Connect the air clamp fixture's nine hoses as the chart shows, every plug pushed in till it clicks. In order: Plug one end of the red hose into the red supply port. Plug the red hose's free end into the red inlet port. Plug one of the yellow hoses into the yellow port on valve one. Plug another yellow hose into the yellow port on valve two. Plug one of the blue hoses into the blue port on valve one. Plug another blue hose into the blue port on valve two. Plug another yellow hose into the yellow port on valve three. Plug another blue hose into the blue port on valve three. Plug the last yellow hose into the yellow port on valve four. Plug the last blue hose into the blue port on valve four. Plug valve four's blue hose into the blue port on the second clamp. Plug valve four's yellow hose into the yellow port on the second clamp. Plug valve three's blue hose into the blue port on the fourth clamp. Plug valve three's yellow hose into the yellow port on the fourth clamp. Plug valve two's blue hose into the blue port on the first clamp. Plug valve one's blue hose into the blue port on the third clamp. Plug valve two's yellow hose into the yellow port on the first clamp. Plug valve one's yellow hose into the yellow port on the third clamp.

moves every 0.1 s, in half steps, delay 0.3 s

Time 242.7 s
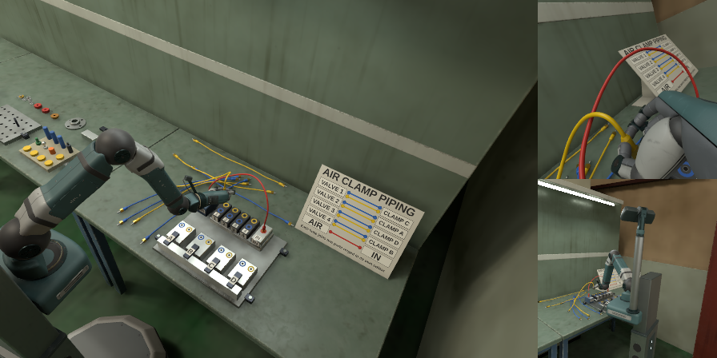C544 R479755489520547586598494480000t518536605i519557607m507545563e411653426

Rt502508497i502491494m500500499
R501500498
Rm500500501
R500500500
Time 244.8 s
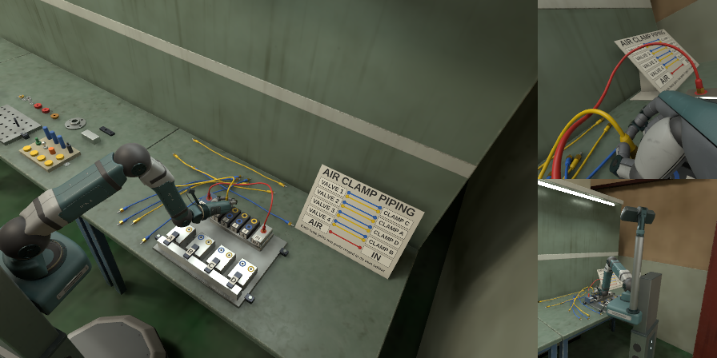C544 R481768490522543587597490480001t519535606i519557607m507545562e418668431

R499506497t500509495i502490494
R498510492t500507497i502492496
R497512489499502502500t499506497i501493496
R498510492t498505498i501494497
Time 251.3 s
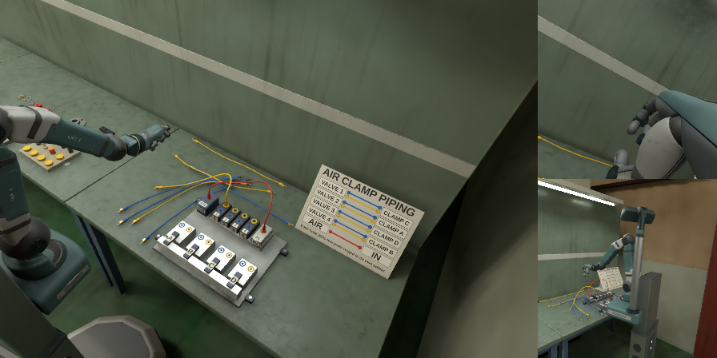C544 R417703498514584553561451562015t517526606i517568608m506543574e361616393

R431506521485472482500
R432506519486472483500
R432506519487472482500
R432506519487472482500
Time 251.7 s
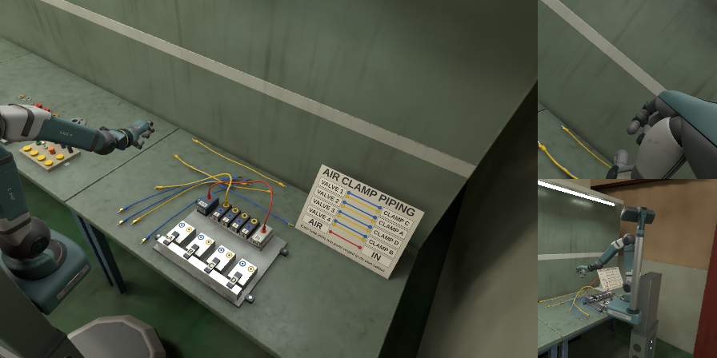C544 R403705502516588545540452578015t517526606i517568608m506543574e359616392

R432508519487472482500
R433506518489472482500
R431506517489472482500
R431508517490470481500
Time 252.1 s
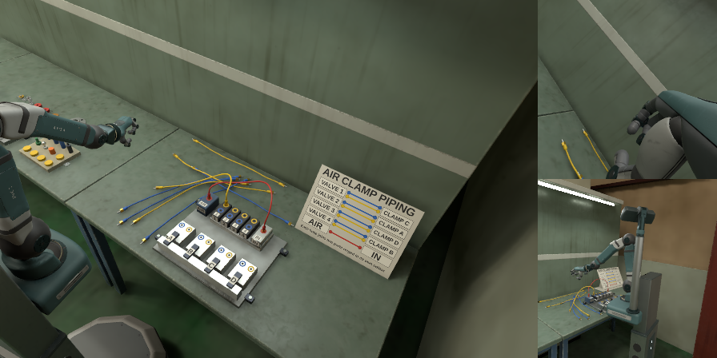C544 R391706505520589540518456588015t517526606i517568608m506543574e358616392

R433508518490472481500
R433506518492472482500
R431508517492470482500
R432508515493470480500
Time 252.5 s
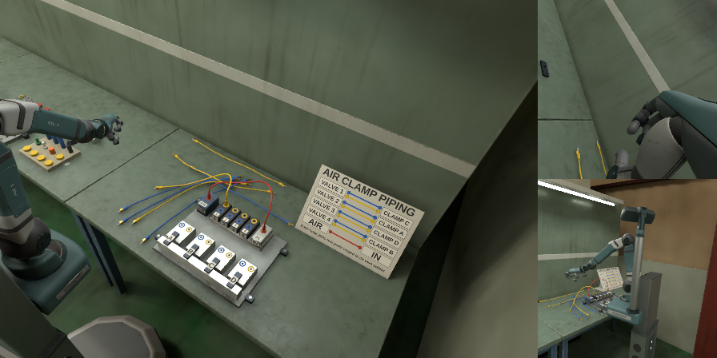C544 R375708509526589537490465593015t517526606i517568608m506543574e357616394

R432508515493470480500
R432506515493470480500
R432506515495470481500
R432508515495472481500
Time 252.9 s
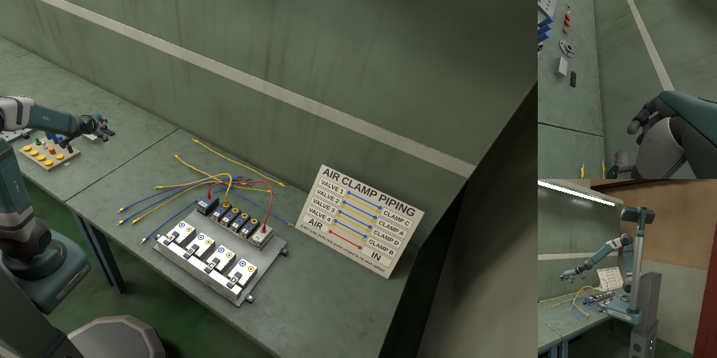C544 R362710512531587537465474590015t517526606i517568608m506543574e356617397

R432508515495472481500
R432508515496470482500
R438508513498472483500
R446506511497476485500
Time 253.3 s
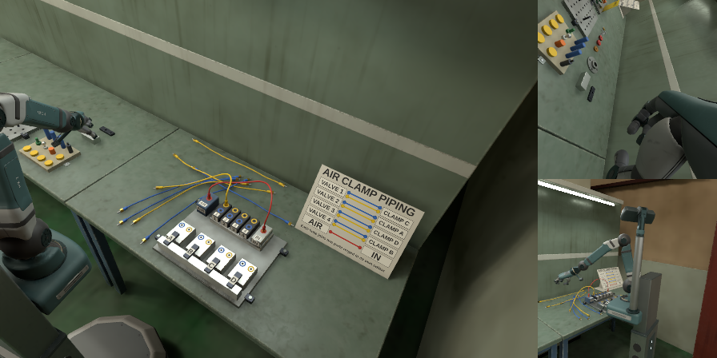C544 R348711516536584541442486581015t517526606i517568608m506543574e354618401

R457504508497482489500
R469502506499488493500
R483502502500494496500
hold
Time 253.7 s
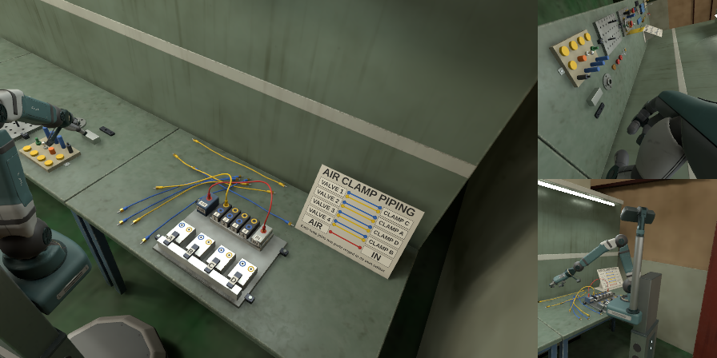C544 R335713519539580546426497567015t517526606i517568608m506543574e351619406

hold
hold
B498500497
R500500500500500500500 B494500489
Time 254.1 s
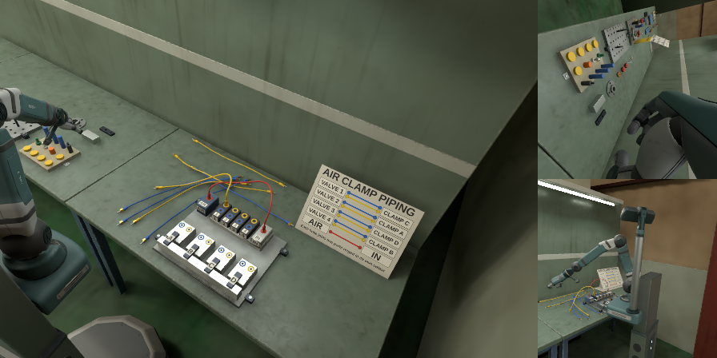C544 R331713520539579548422500563015t517526606i517568608m506543574e350619408

B488500477
R501498498 B481501464
B475501453
R502498496 B470501445
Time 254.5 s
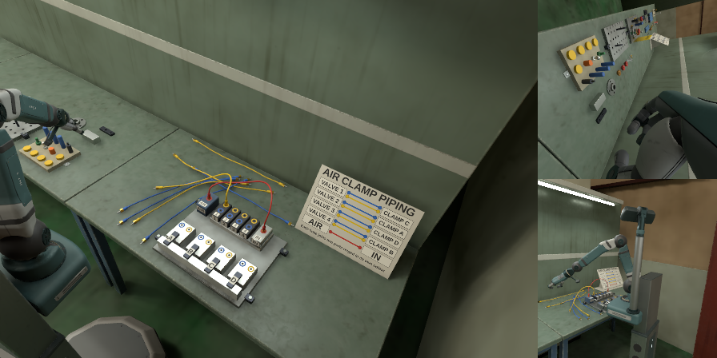C544 R334713519540579547424500565015t517526606i517568608m506543574e350619407

B465502437
R503500499 B462503428
B460503426
B459503427
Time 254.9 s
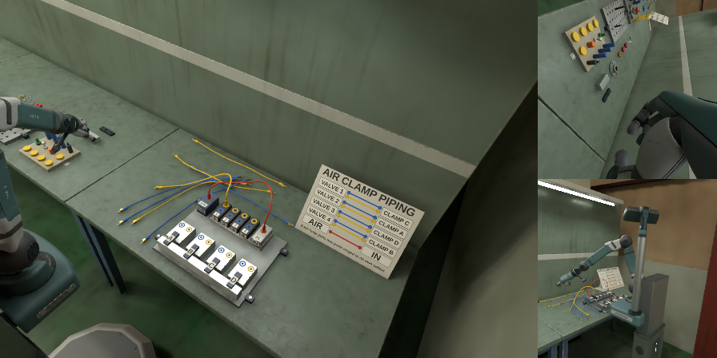C544 R348713511545579542432500574015t517526606i517568608m506543574e350619397

B459503426
B460503426
B463503431
B466502438
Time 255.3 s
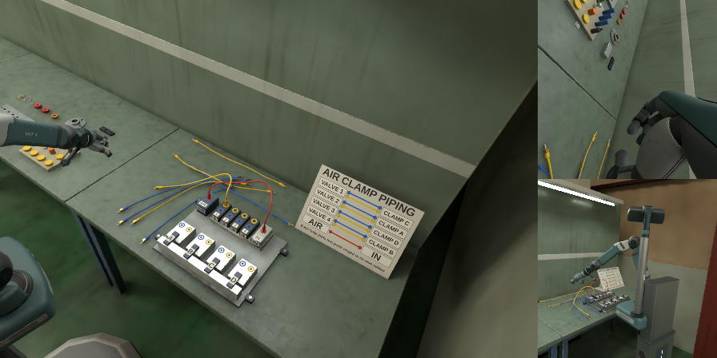C544 R374713489555579529453500588015t517526606i517568608m506543574e348619381

R500500502 B470502447
B475501456
B482501467
B488501477
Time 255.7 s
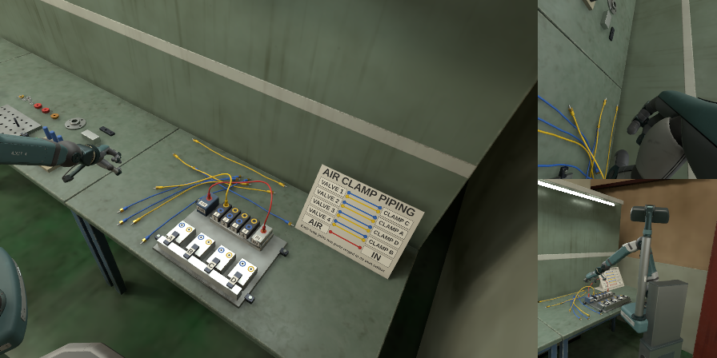C544 R391713468559579517472500596015t517526606i517568608m506543574e343619366

R500502502 B495501488
B503500496
R500500502 B514500496
B526500492
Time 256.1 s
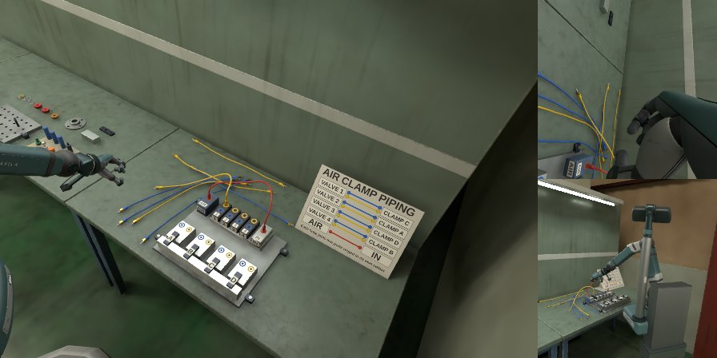C544 R396713457561579512481500598015t517526606i517568608m506543574e338619360

B537500487
B546500483
B553499481
B559499480
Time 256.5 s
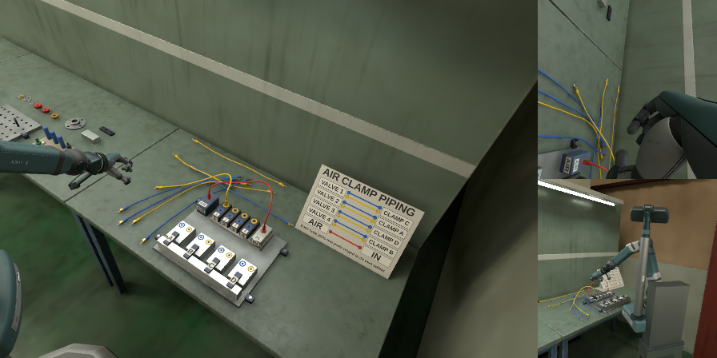C544 R404713460561579511482500598015t517526606i517568608m506543574e344619362

B563499481
B565499481
R501500498 B566499480
B563499481
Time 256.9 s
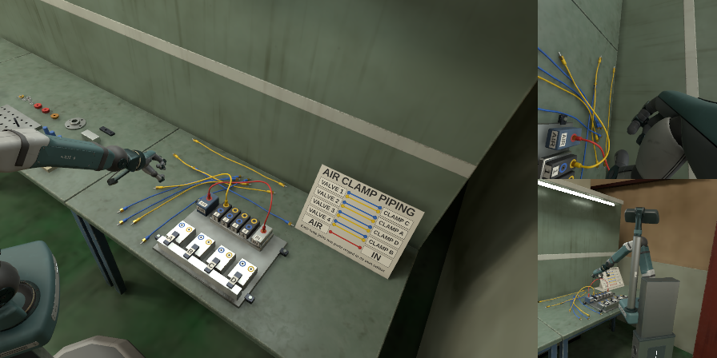C544 R432713466561579508487500599015t517526606i517568608m506543574e365619370

R500500500 B559499482
B553499484
B545499487
B535499491
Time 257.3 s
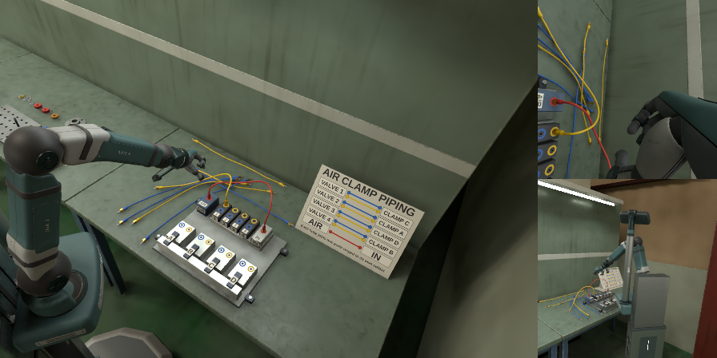C544 R466713470561579504493500600015t517526606i517568608m506543574e393619379

B524500494
B513500497
hold
hold
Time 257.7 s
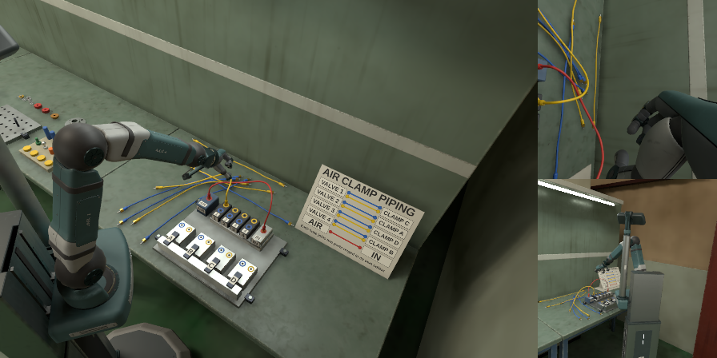C544 R487713473561579502496500600015t517526606i517568608m506543574e413619385

hold
hold
hold
B500500500 E506501
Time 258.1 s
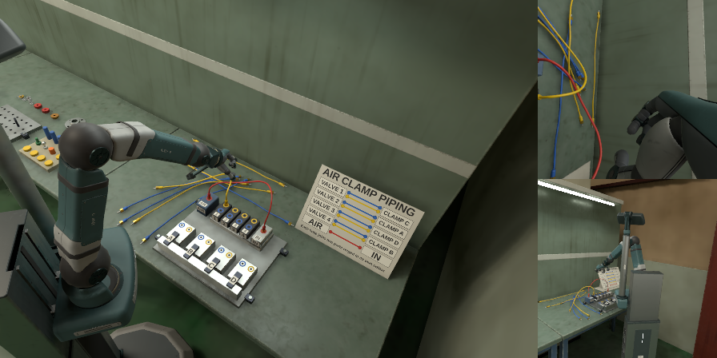C544 R489713473562579502497500600015t517526606i517568608m506543574e417619385

E527503
E558505
E592508
E619510
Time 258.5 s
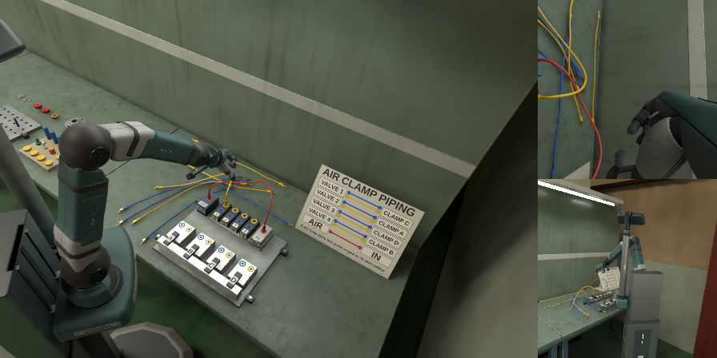C544 R489713473562579502497500600015t517526606i517568608m506543574e417619385

E638511
E646512
E641512
E624511
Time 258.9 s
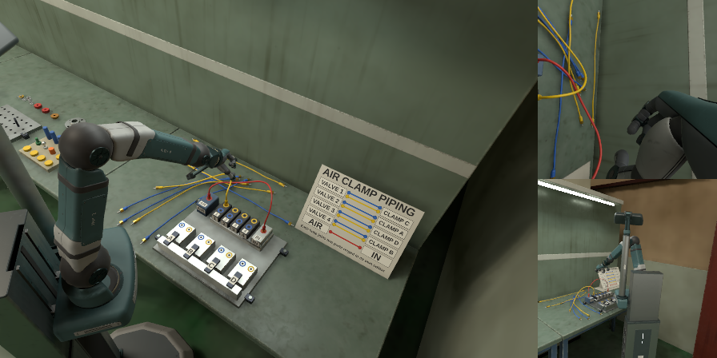C544 R489713473562579502497500600015t517526606i517568608m506543574e417619385

E597508
E563505
hold
hold
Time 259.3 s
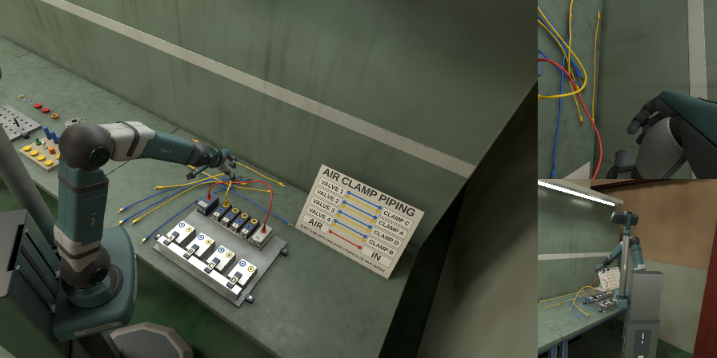C544 R489713473562579502497500600015t517526606i517568608m506543574e417619385

hold
hold
hold
hold
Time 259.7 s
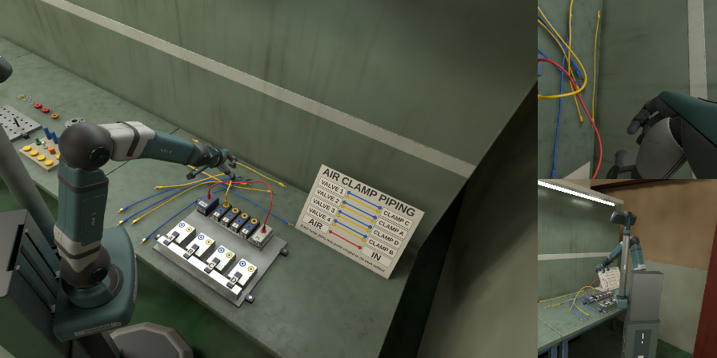C544 R489713473562579502497500600015t517526606i517568608m506543574e417619385

R511506517
R524514538
R538526555
R544534565
R546546567
R546558567
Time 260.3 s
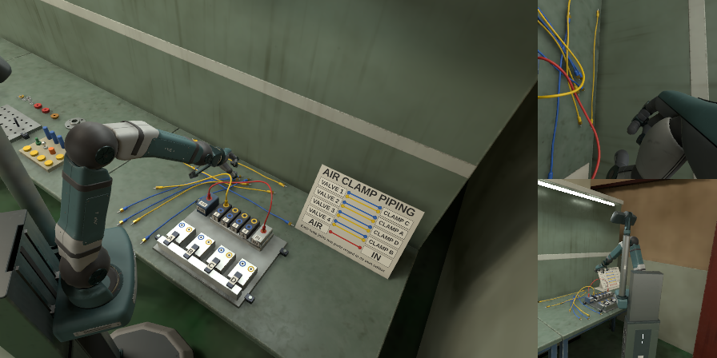C544 R491714475562579502497500600015t517526606i517568608m506543574e419621389

R543570561
R539578554
R538580549
R537582548
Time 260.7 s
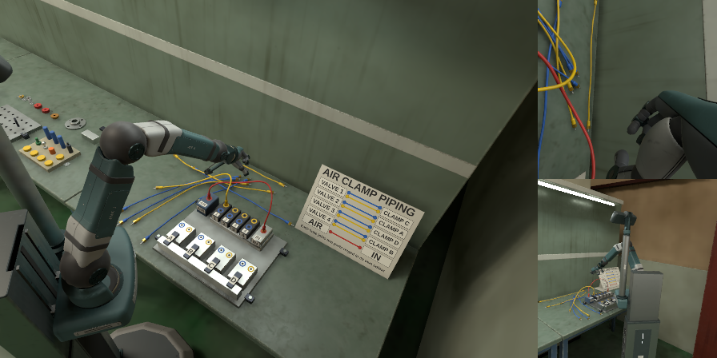C544 R501723489561579502497501600015t517526606i517568608m506543574e430630403

R535584549
R535582549
R537582548
R537582548
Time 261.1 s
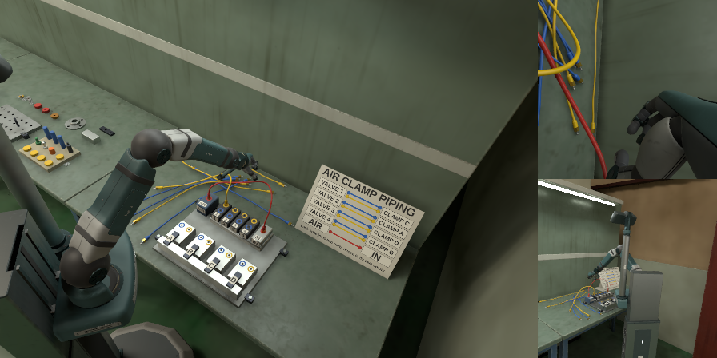C544 R511742502561579501497501600015t517526606i517568608m506543574e440645416

R537584548
R535584546
R530580541
R524572535
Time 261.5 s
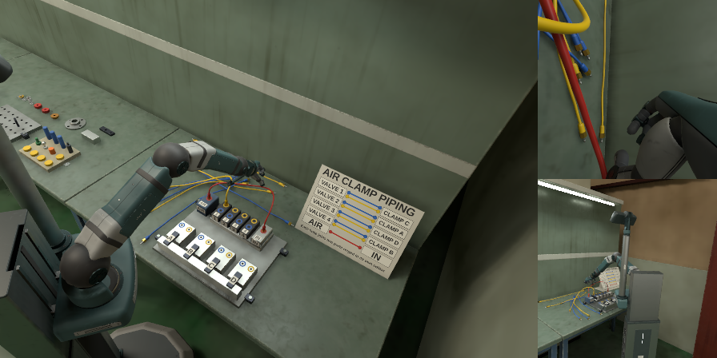C544 R519760512561579501497501600015t517526606i517568608m506543574e448664426

R518556525
R511540517
R505520509
hold
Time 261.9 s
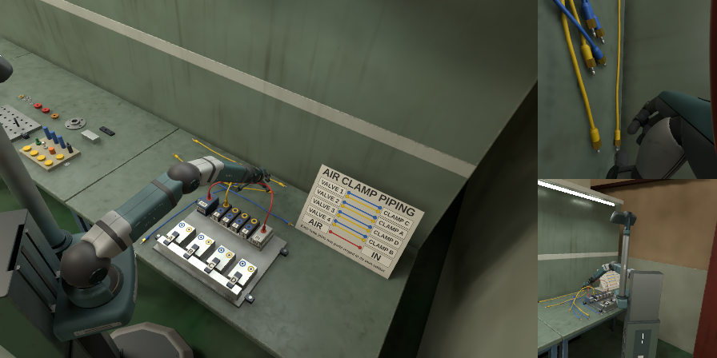C544 R526775520561579501497501600015t517526606i517568608m506543574e453687432

hold
hold
R500522503
R501542501
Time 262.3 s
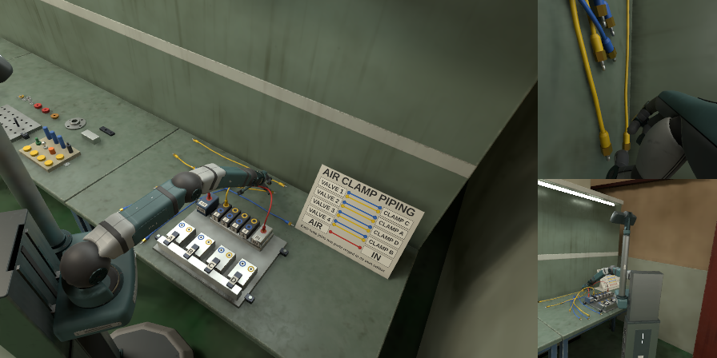C544 R528782523561579502497500600015t517526606i517568608m506543574e453695433

R500544500
R499532499
R499518499
hold
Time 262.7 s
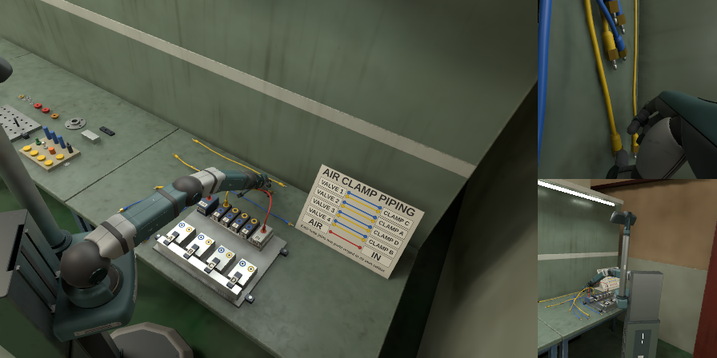C544 R528788524561579502497500600015t517526606i517568608m506543574e453700433

hold
Rt500505500i500495500
hold
hold
Ri500495500
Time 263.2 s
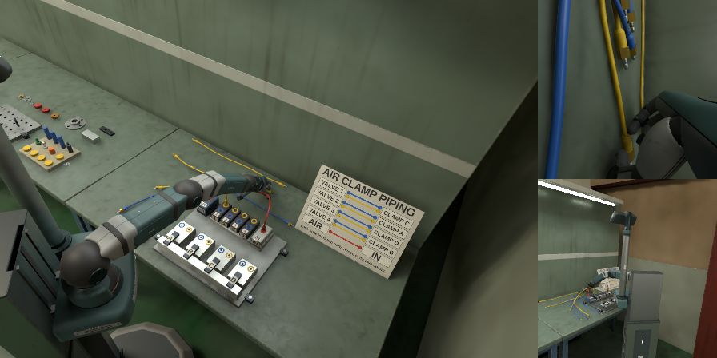C544 R528791524562579502497500600015t517526606i517568607m506543574e453704433

Rt500501500
Rt500502500i500495500
Rt500503500i500495500
Rt500503500
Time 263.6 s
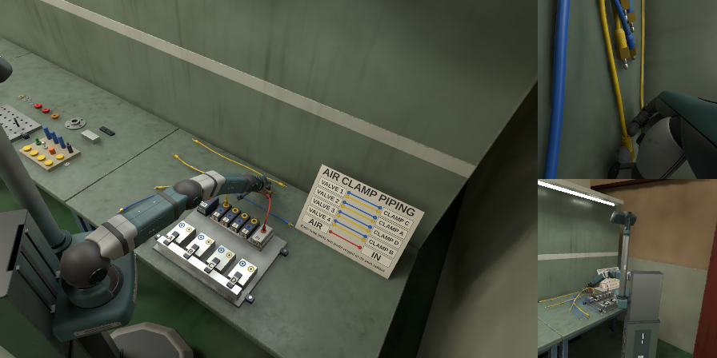C544 R528791524562579502497500600008t517530606i518564608m506543574e453704433

Rt500503500i500495500
Rt500499500i500499500
Rt501502498i501497498m500501499
Rt501505497i501495497m501500497
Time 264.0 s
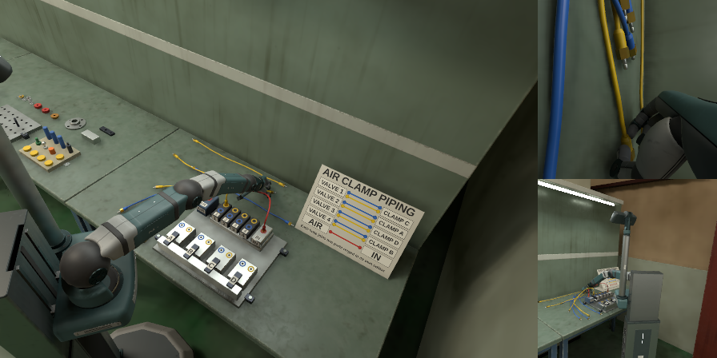C544 R528791524562579502497500600003t517533606i518559608m506543574e453704433

Rt501506497i501494497
Rt501506498i501494498m500500497
Rm500500497
Ri501494498m500500497
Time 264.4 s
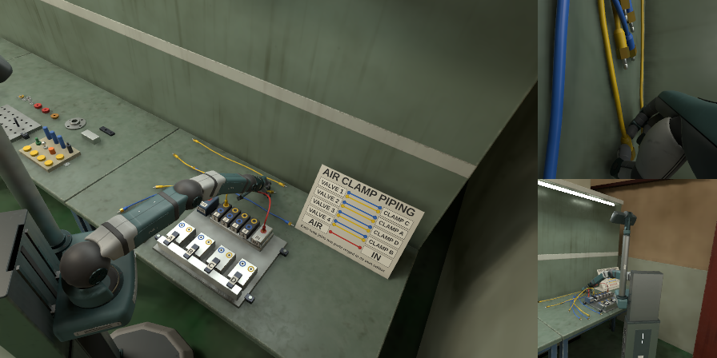C544 R528791524562579502497500600002t517533606i519558607m506543572e453704433

Rt501507497i501493497m500500497
R499500499t501509496i501491496m500500497
R499480499t502516492i503486492
R500454500t503518489i504484490m500501498
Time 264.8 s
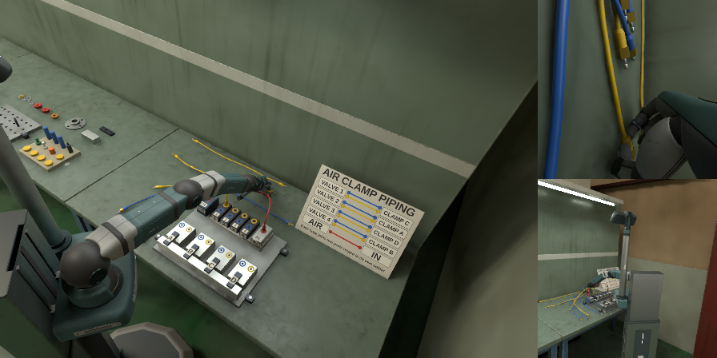C544 R528791524562579502497500600001t517534606i519558607m506543568e453704433

R500428500501502501500t502514492i503487493m500501498
R499416496t501510494i502491495m500501497
R496408493504504502500t501511494i502490495
R493400490507506504500t501513492i502489493m500501499
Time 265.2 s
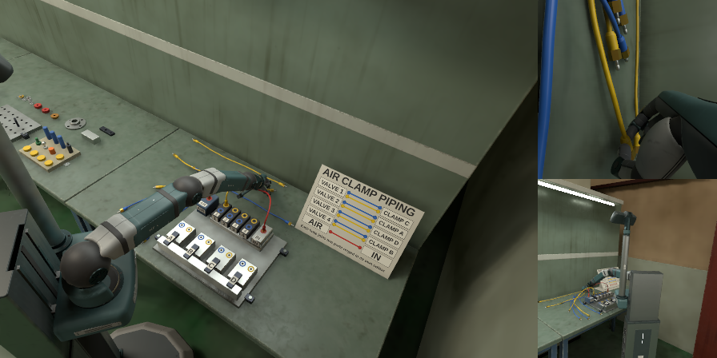C544 R528786524562579502497500600001t518534606i518557607m507543565e453698433

R492396488508508506500t502515492i503487492
R492392488508508506500t502517490i503485490
R491392487508508506500t502519489i504483489
R489392488507508507500t502521487i504481487
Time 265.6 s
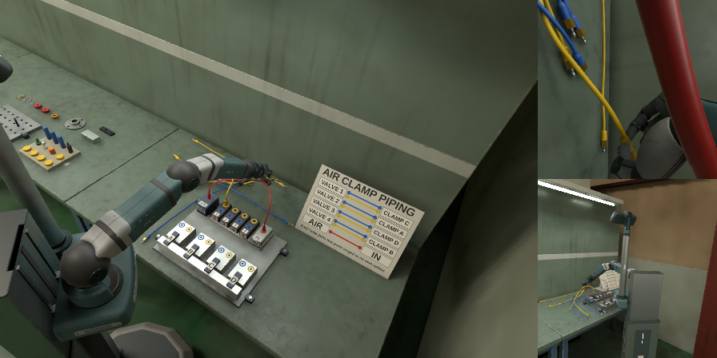C544 R527767522560580503500497600002t518534606i518557608m507545563e452680431

R489394488507508507500
R491394487508508506500
R491394487508508506500
R491394487508508506500t502519488i503483488
